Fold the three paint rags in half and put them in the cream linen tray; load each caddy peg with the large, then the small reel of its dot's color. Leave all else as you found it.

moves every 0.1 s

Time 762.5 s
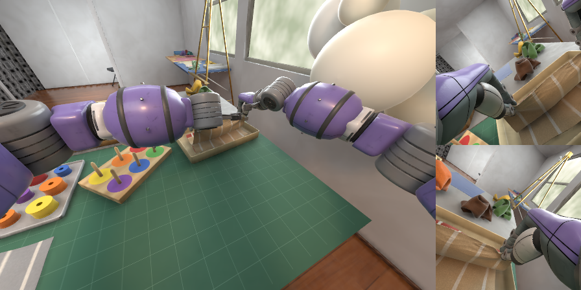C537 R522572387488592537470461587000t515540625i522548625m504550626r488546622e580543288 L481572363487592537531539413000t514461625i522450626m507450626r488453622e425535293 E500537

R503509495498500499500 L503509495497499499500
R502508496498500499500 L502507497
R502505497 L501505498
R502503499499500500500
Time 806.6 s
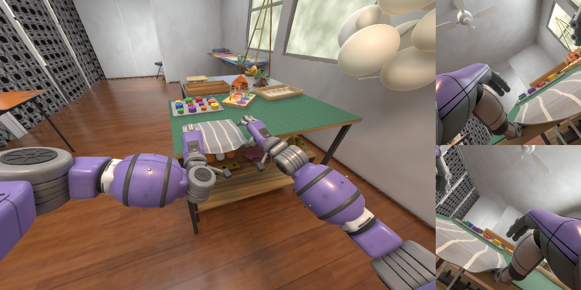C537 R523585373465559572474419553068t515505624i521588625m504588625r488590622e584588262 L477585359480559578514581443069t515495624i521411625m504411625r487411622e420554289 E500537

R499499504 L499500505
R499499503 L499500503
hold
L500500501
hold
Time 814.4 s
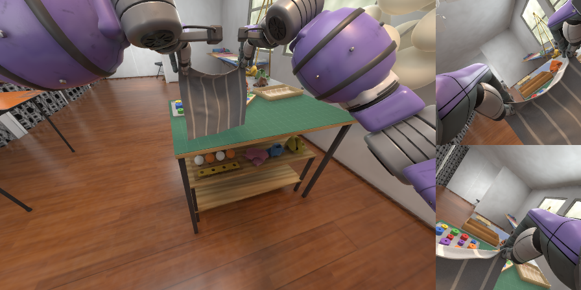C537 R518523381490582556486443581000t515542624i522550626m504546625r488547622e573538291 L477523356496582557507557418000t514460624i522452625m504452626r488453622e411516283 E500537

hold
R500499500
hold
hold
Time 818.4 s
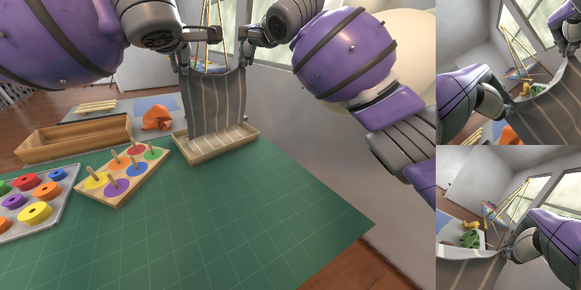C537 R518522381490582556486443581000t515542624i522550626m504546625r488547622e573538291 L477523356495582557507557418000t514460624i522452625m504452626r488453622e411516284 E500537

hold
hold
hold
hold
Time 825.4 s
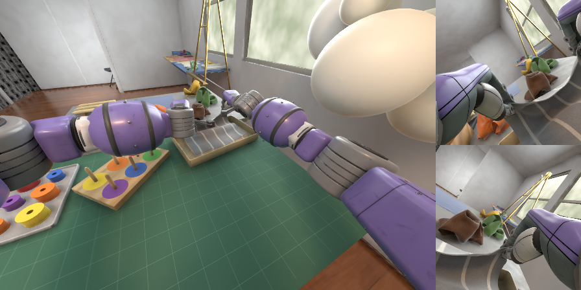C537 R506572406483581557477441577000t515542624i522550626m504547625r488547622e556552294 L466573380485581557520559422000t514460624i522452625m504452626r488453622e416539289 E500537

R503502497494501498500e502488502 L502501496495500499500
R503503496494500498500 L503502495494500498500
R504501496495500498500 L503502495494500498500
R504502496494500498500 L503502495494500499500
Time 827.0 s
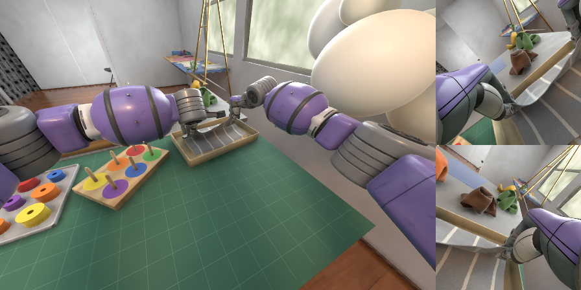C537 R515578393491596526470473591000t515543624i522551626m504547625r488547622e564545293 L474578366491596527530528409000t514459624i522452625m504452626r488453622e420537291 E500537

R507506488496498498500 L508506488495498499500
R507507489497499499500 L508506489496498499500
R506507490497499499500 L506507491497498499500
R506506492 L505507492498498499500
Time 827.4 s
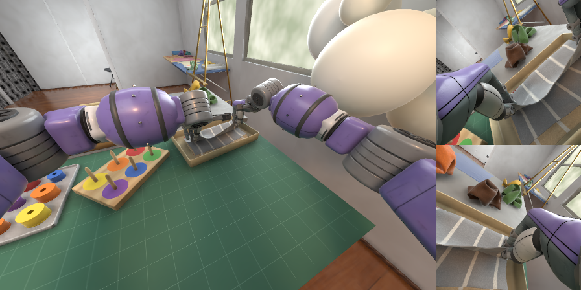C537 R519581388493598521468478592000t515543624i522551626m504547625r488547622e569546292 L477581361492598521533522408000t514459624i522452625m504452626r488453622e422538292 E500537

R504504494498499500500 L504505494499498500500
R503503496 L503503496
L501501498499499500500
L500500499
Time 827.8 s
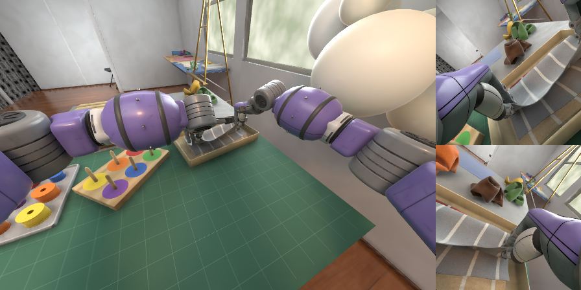C537 R520582386493598519467479592000t515543624i522551626m504547625r488547622e571547291 L478582359492598520534521409000t514459624i522452625m504452626r488453622e423539292 E500537

R500500500
hold
R500500500501500500500 L501500500501500500500
R501501499503500501500 L501501499503500501500e500498500
R502502497505500501500 L502502498505500502500e500499500
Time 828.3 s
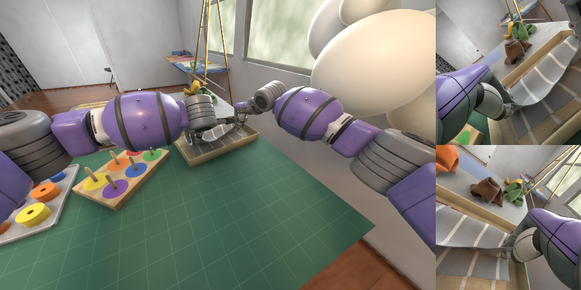C537 R520582386492597521467477592000t515543624i522551626m504547625r488547622e573547291 L479582359491597521535523409000t514459624i522452625m504452626r488453622e423538292 E500537

R502502496506500502500 L502501497507500502500
R502502496507500502500 L502502497507500502500
R501502497507500502500 L501502497506500502500
R501502497506500502500 L502502497506500502500
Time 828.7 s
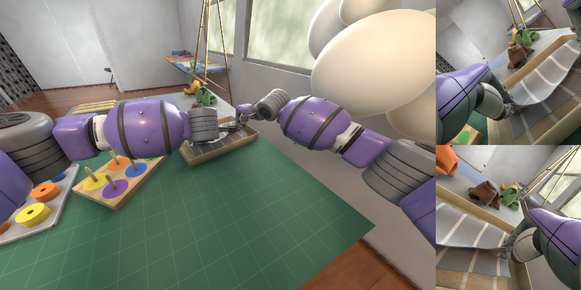C537 R521583384490595530468469589000t515543624i522551626m504547625r488547622e578551288 L479583358489595530534532411000t514459624i522452625m504452626r488453622e423539292 E500537

R501501498504500502500
hold
hold
hold
hold
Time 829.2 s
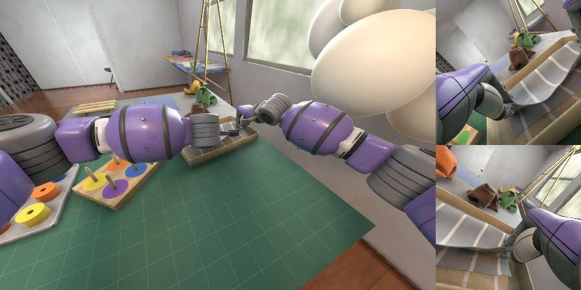C537 R521583384488593534469464588000t515543624i522551626m504547625r488547622e580552287 L480583358488593534533536413000t514459624i522452625m504452626r488453622e423540292 E500537

Rt504530484i497480491m501492495r499502500 L501500499501501500500t505469484i497518491m501510494r500498500
R500499499t502513493i499493496m500503498r499508500 Lt503486493i499504497m500498497r500492500
R500499499501499500500t500492499i499510499m499515501r500515500 L500500499501500501500t501506499i500487501m499488500r499483500
R501499499t499484500i499515500m498516499r500519501 L500499499t501514500i500483501m498486500r500486500
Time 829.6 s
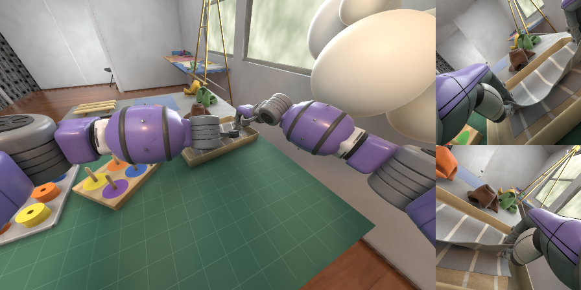C537 R521583384488593535468463587000t515541623i522556625m505556625r487558622e580552286 L480583357487593535532537413000t514460623i522445625m505444626r487442622e423540292 E500537

Rt500481502i498516500m499517501r500512500 Lt501516501i499482500m499485499r501492499
R500500500500500501500t500488502i499509500m499508500 L500500499t500511501i499490499m499491499r501494500
Rt500496500i500502499 Lt500503501i499497500m500496500
Rm500499500
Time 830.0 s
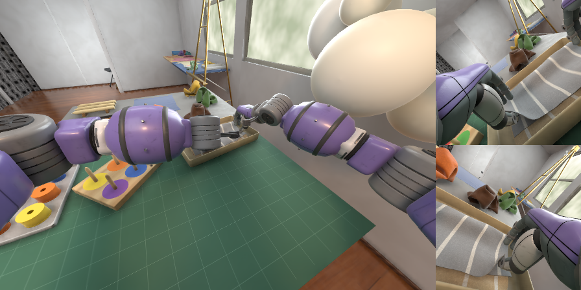C537 R521583384487593535468463587026t515526624i521567625m504567625r487566622e581552286 L480583357487593535533537413026t515474624i521433625m504433625r488434622e423540292 E500537

Rt500501500i500499500 Lt500499500
hold
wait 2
R501499498 L501498499
R503497496500501499500 L503496497
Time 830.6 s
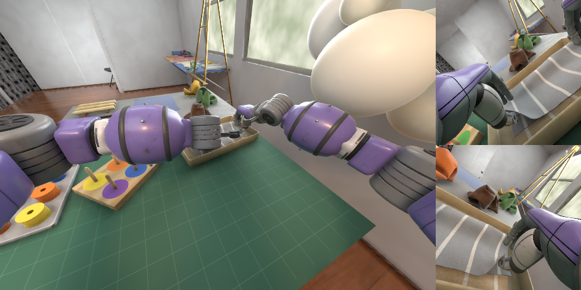C537 R521583383487593535468463587024t515527624i521567625m504566625r487566622e581552286 L480583357487593535533537413025t515473624i521433626m504433626r488434622e423540292 E500537

R505494494499501499500 L505494494499501500500
R505492493498501499500 L505493493498501499500
R504491493498502499500 L504491493498501499500
R503490493498502499500 L503489494497502499500e499491500
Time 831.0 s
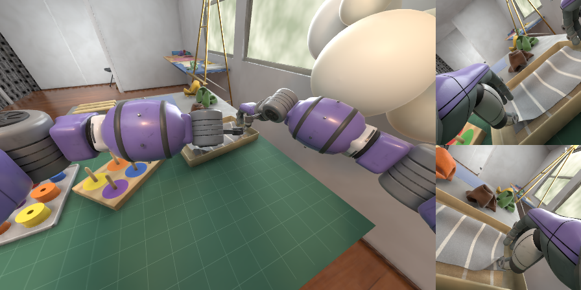C537 R523580380489594533470465589024t515527624i521567625m504566625r487566622e583551285 L482580354488594533532535412025t515473624i521433626m504433626r488434622e423539292 E500537

R502490494497502499500 L502489495496502499500e497490499
R501490495496502499500 L501489495497503499500e495492498
R500489496496502499500 L501489496497503499500
R499489495497502499500 L500490496496504499500
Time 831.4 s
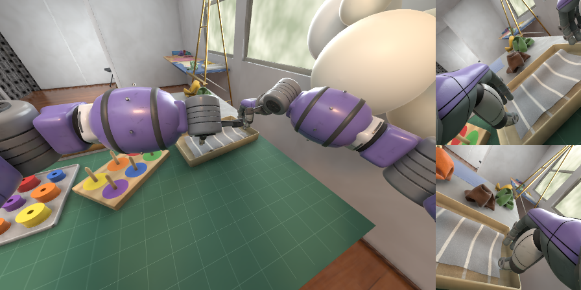C537 R524575378492596528472471592024t515527624i521567625m504566625r487566622e584548285 L483574352491596528528530409025t515473624i521433626m504433626r488434622e422535292 E500537

R498488496496503499500 L500489497496505499500
R498489496496503499500 L499489497496505499500
R498491497496502499500 L498490498496505499500
R497492498496502499500 L498492498496505499500
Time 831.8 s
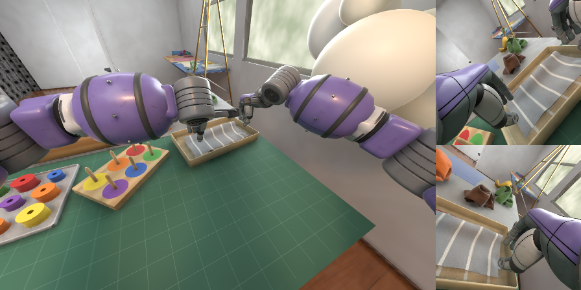C537 R523570376494597523476476594024t515527624i521567625m504566625r487566622e582544287 L482570350495597523521524405025t515473624i521433626m504433626r488434622e419533290 E500537

R497493499497502499500 L498494499497504499500
R498495500498501499500 L498496500
R499498500 L499497500499501500500
hold
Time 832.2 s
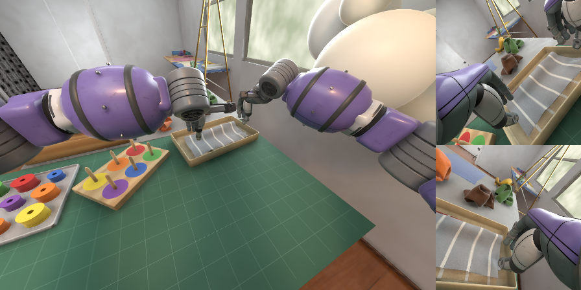C537 R522568376495598520477479595024t515527624i521567625m504566625r487566622e580542288 L482568350496598521518521404025t515473624i521433626m504433626r488434622e417532290 E500537

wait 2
Lt500501501i501498501
Lt500509502i501489502m500494501r500504497
Lt500523502i502477502m500481502r501519485
Lt500532499i502467498m501472501r502527465
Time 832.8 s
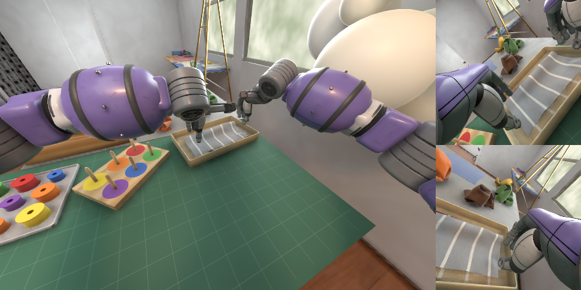C537 R522568376495598520477479595024t515527624i521567625m504566625r487566622e580542288 L482568350496598521518521404043t515482626i522422628m504426627r488441617e417532290 E500537

Lt500530497m502471500r502520456
Li501484497m502478498r501508465
Lr501501482
Lr500501493
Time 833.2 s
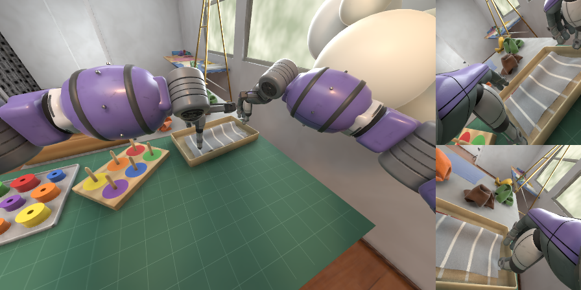C537 R522568376495598520477479595024t515527624i521567625m504566625r487566622e580542288 L482568350496598521518521404096t515511623i524395624m506395626r490461571e417532290 E500537

Lr500499495
R501500498t500496500i500504500m500504500r500504500 Lt500492501i500507501m500503499
R504500494t500491500i500509500m500510500r500510500 L499499498500502500500t500487501i500513501m500509499
R508499489t500486500i500514500m500515500r500515500 L498498495499505500500t500487501i500514501m500512500
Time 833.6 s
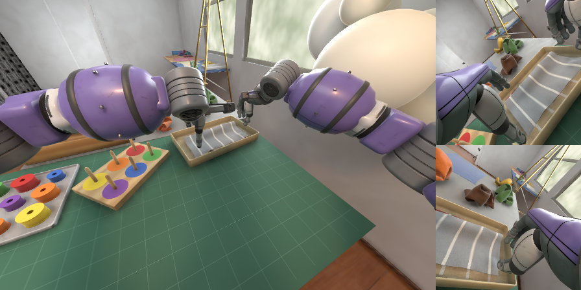C537 R523568374495598521477479595032t515524625i521570625m504570625r487571622e581542287 L482568349496598521517521404090t515505624i523402625m506398625r490460566e416532289 E500537

R512499482500499500500t500486500i500514500m500514500r500513500 L496497493499507500500t500495500i500505500m500512500
R514499476t500490500r500509500 L495496491498509501500t500497500i500503500m500506500
R517499471499498500500 L494496490497511501500t500497500i500501500m500501500
R519498469 L493495489497512501500t500492500i500503500m500501500r500500499e482495489
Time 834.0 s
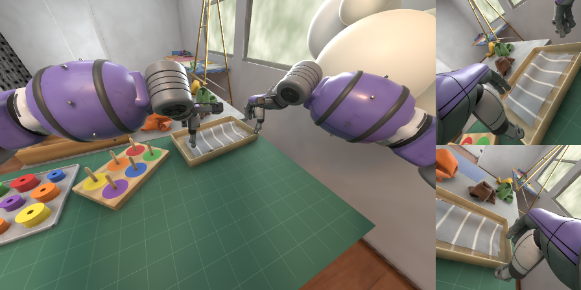C537 R530568363495598520475479594059t515510625i521584625m504584625r487584622e592543281 L479566345498598518501518402073t515497624i523409626m506408625r490460566e410531286 E500537

R520498468499498500500 L493495488498512500500t500499500i500501500r500499500e482495488
R520498467499498500500 L493495487497513500500
R519499467499498500500 L494495488497513501500r500500501
R520498468499498500500 L493495489497512501500
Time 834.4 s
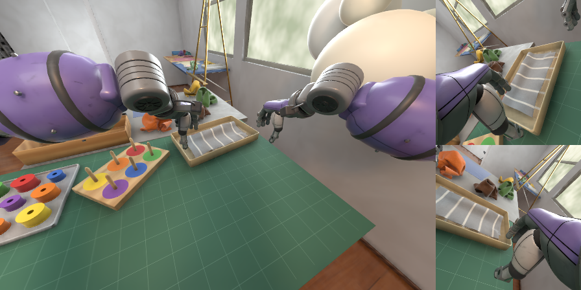C537 R539567348495598520472479594060t515509625i521584625m504584625r487585622e604543270 L477564340500599514482514403071t515496624i523410626m506409625r490460566e403530281 E500537

R520498468 L493495488497512501500
R520499468498498500500 L494495488497512501500
R520499467 L494495488497512501500
R520498468499498500500 L493495489497512501500
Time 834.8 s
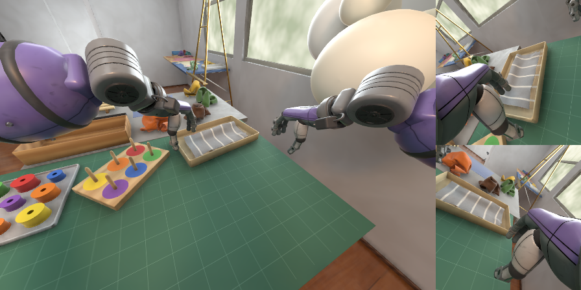C537 R547566333494598519470481593060t515509625i521584625m504584625r487585622e613541257 L474562334501600510464509407071t515496624i523410626m506409625r490460567e397530276 E500537

R520498467 L493495488497513500500
R520498467499498500500 L493495488497513500500
R520499468499498500500 L493495488497512501500
R520498468499498500500 L494495488497512501500
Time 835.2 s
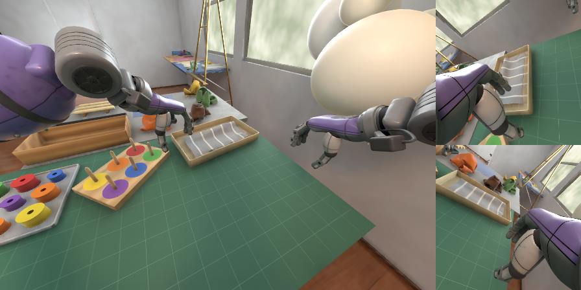C537 R556566319494598518467481593060t515509625i521584625m504584625r487585622e621539240 L471560329501600506447505415071t515496624i523410626m506409625r490460567e392530272 E500537

R519498468499498500500 L494495488497512501500
R519499468 L493496489497512501500e492498491
R517499472499499500500 L494496490498511501500e494498493
R515499477499498500500 L495496492498509500500e496500495
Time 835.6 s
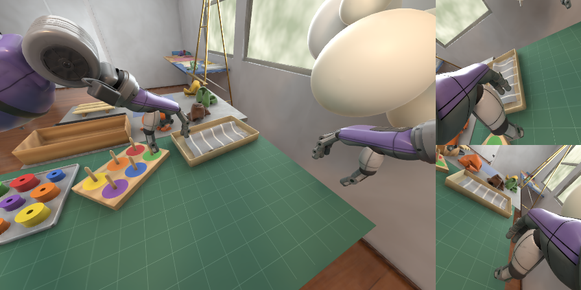C537 R563565307493598517466481592060t515509625i521584625m504584625r487585622e624534221 L468558324500600503434502425071t515496624i523410626m506409625r490460567e389529268 E500537

R511499483 L497498494498507500500e498499497
R507499489 L498499496499504501500
R503500495 L499500498499502500500
hold
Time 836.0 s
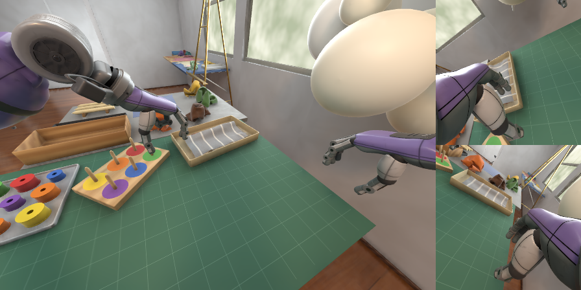C537 R566564301493598517464482592060t515509625i521584625m504584625r487585622e624532212 L467557322501600500428501430071t515496624i523410626m506409625r490460567e388529267 E500537

R500500500
hold
B500501502
B500504510
B500509525
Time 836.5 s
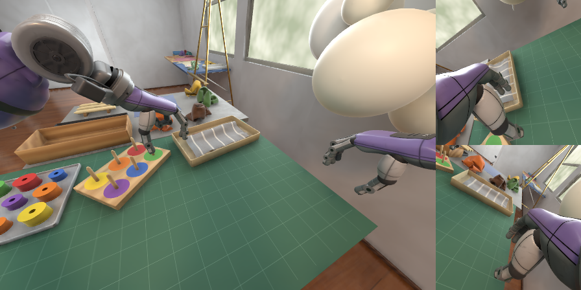C537 R566565301493598517464482592060t515509625i521584625m504584625r487585622e623532212 L467557322500600500428501430071t515496624i523410626m506409625r490460567e388529267 E500537

B500515540
L498500500 B500521553
B500524562
B499526568
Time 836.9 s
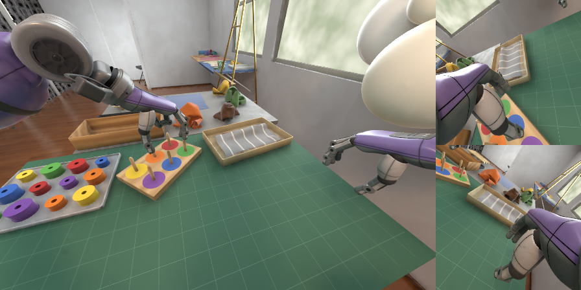C537 R567565301493598517464482592060t515509625i521584625m504584625r487585622e624532212 L467557322501600500429501430071t515496624i523410626m506409625r490460567e388529267 E500537

B499527570
B499526568
B500524563
B500520554
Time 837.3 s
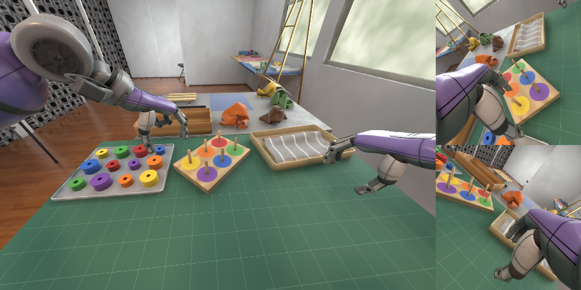C537 R567564301493598516464482592060t515509625i521584625m504584625r487585622e624532212 L467557322501600500428501430071t515496624i523410626m506409625r490460567e388529267 E500537

B500515541
R501500500500500500500 B500510526
B500505512
hold
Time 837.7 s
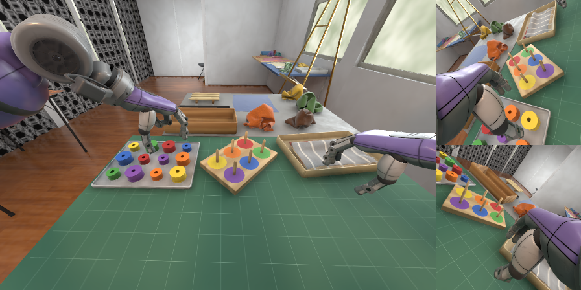C537 R567564301494598516464482592060t515509625i521584625m504584625r487585622e624532212 L467557322501600500428501430071t515496624i523410626m506409625r490460567e389529267 E500537

hold
hold
hold
hold
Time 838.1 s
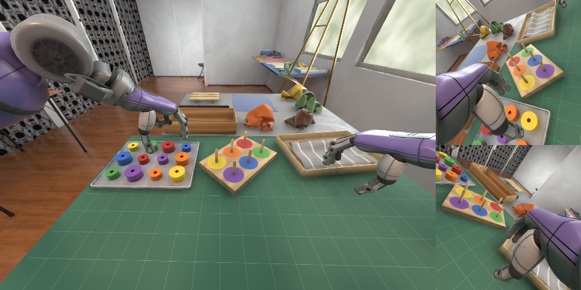C537 R567564302493598516464482592060t515509625i521584625m504584625r487585622e624532212 L467557322501600500428501430071t515496624i523410626m506409625r490460567e388529267 E500537

hold
L500505501t500498500i500502500m500502500
L500511502t500496500i500501500r500500499
L500518502500501500500t501489500i500504500m500505500r500500498
